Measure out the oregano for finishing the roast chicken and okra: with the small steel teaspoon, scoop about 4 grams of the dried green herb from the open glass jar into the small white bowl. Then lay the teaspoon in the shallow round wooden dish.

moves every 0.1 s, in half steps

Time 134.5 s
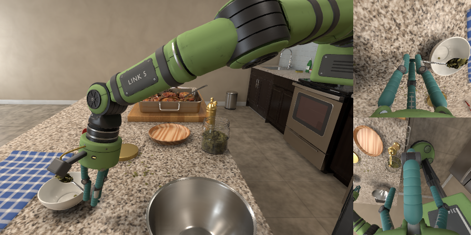C521 R567502461500600500569500572102e624463499 L454584334479596483402478498015e527498328

L477476476422526492500
L479470481419532495500
L478466485416536496500
L476464489417540499500
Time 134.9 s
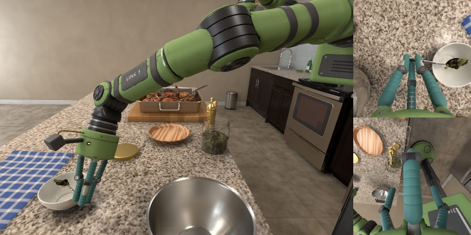C521 R567502461500600500569500572102e624463499 L451580330477583449403486520015e523501339

L475462493419544499500
L474464496420546502500
L473464503422550503500
L473466505424552503500
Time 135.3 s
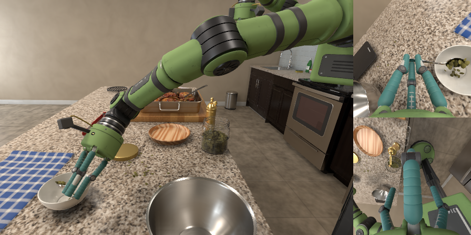C521 R568502461500600500569500572102e624463499 L447574329462555426411500546015e521504346

L473468509428556505500e496514522
L472470511430558505500e501518509
L473474513434558505500e506516496
L473476513440556505500e512520481
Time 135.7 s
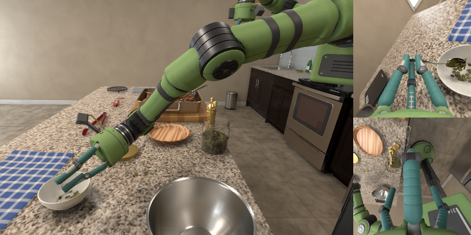C521 R568502461500600500569500572102e624463499 L443569331438525425428520566015e521506349

L477480515447552504500e512520475
L480484514456546505500
L485488511467538502500
L490492509475528503500
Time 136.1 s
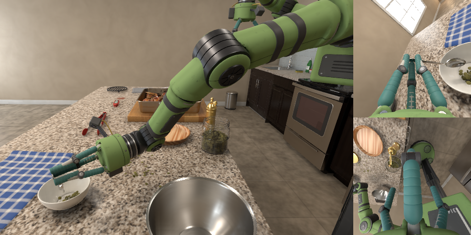C521 R568502461500600500569500572102e624463499 L440567333421506439445537575015e523509345

L493494506487518501500
hold
hold
hold
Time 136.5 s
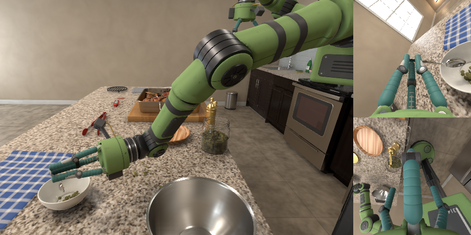C521 R568502461500600500569500572102e624463499 L439566334416502446451541577015e523509344

hold
L509494504505492498500
L519488507510484495500
L537476514521470491500
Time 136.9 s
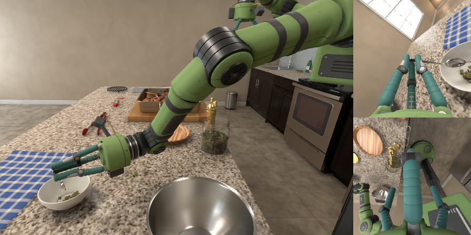C521 R567502461500600500569500572102e624463499 L440566334417504444450540576015e523508344

L554464521530458488500
L569456526538446484500
L579450530545440483500
L584450532548438480500
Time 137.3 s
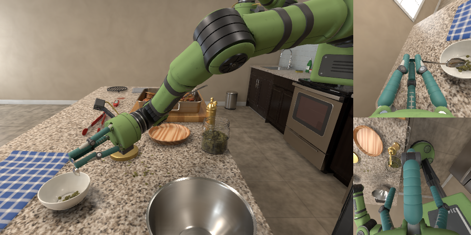C521 R568502461500600500569500572102e624463498 L449560337434520428435532569015e522501341

L587450535551438479500
L588450538553440477500
L591452541553442477500
L600458551549442478500
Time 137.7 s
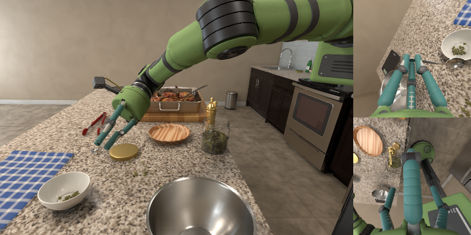C521 R567502461500600500569500572102e624463498 L464551343465551421417522551015e522495338

L611466562545444478500
L627478578538444478500e493472512
Re500498500 L639486589532446478500e489458524
Re502498501 L649492599527446478500e487450534
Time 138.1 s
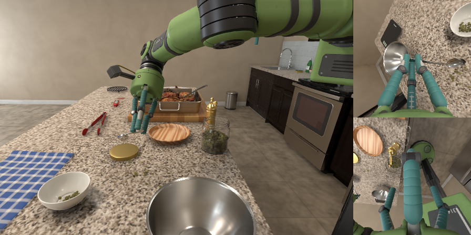C521 R567502461500600500569500572102e624463499 L482548355493569428408523531015e522491338

L655494606523446479500e488456536
Re502496501 L658496609523446479500e489462534
L659498610524446481500e492478527
Re503498499 L658500609524446481500e494486521
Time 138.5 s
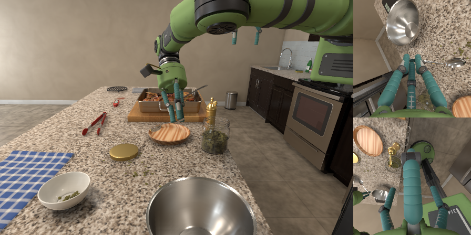C521 R568502461500600500569500572102e624463499 L506548371519577439405530509015e520485343

L657500611526446482500
L654498612526446482500
L652496613525446479500
L645492613523446474500
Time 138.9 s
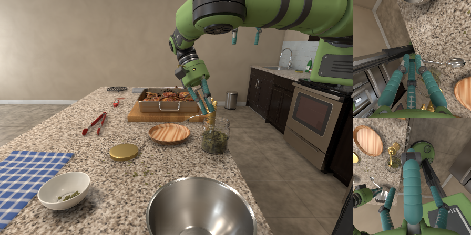C521 R568502461500600500569500572102e624462498 L529547388540581458408538488015e520485345

L637488612520444465500e497510520
L623484609517444455500e494516517
L611482606515444448500e497524514
L595484600512446445500
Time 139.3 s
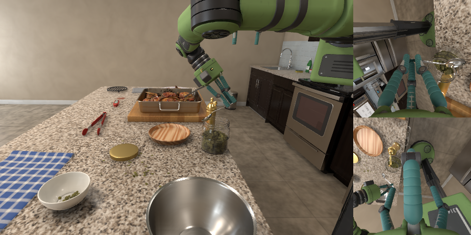C521 R568502461500600500569500572102e624462498 L548545404566573479425559469015e519487348

L577494591511448444500
L551514573507458449500
L527536553503468454500
L504556536500480461500
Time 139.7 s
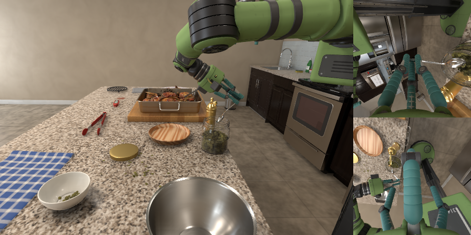C521 R568502461500600500569500572102e624462498 L556547415585553498452577458015e519493351

L488568521498488467500
L481570512497494475500
L476568506497498480500
L477560504499500487500
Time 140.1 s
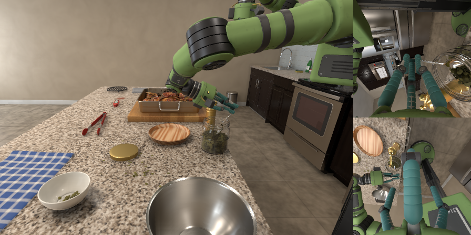C521 R567502461500600500569500572102e624462498 L553557417592540500465582455015e519502357

L475552503498500489500
L475544503499500491500
L473540503
L473534505500500500500
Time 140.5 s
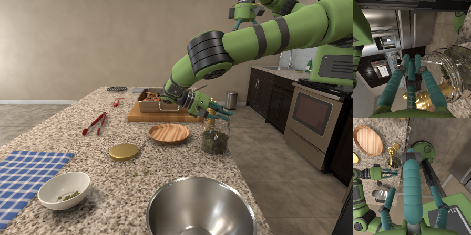C521 R568502461500600500569500572102e624462498 L549564418594535500469583455015e520508362

L473528503500500504500
L477520504501500513500e498490510
L485512501502502522500
L496504500505504532500
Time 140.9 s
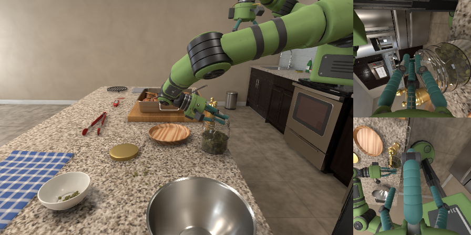C521 R567502461500600500569500572102e624462498 L546567418591541500463581455015e520508365

L503498499507508537500
L511494493509516540500
L514490490509524540500
L516488487509534540500
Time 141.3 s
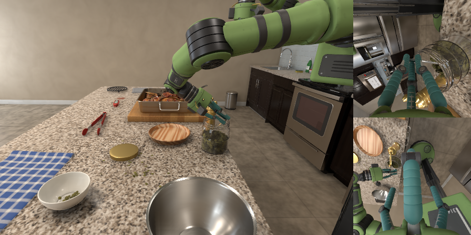C521 R568502461500600500569500572102e624462498 L547567417581559495444574463015e519502361

L515490482509542540500
L513492477510550540500
L510494474513554539500
L507496471516556538500e496464505
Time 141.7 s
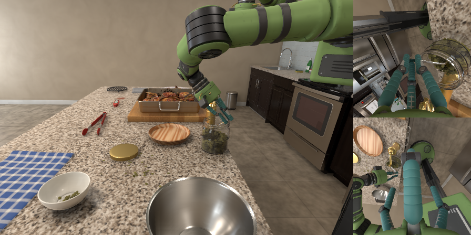C521 R568502461500600500569500572102e624462498 L549566414563575480422561484015e518497361

Re497506501 L503496469518556537500
L498498467521556536500
L494500466521556534500
L489502466523556534500
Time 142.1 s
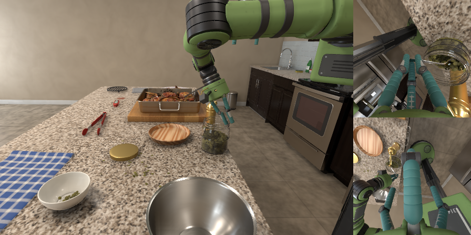C521 R568502461500600500569500572102e624463499 L549565409540588473412545515015e517492359

L487504465526554533500
L482506468530554533500
L480510467534552530500
L476510472536552529500
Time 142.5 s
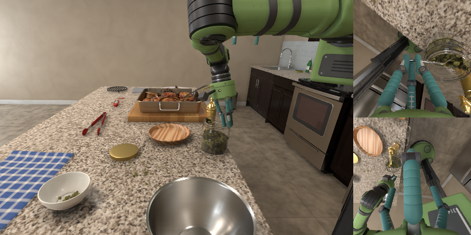C521 R568502461500600500569500572102e624463499 L547566404517596480414525545015e518489353

L474512473537550527500
L472510479538548523500
L471508480538544519500
L475504486533536515500
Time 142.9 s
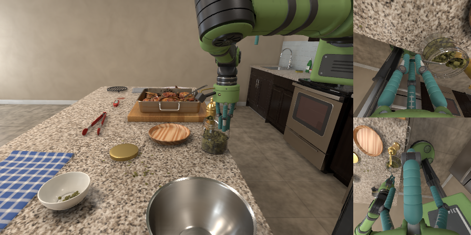C521 R568502461500600500569500572102e624463499 L542568400502600497427504569015e521490340

L480502490526526510500
L489500496517516506500
hold
hold
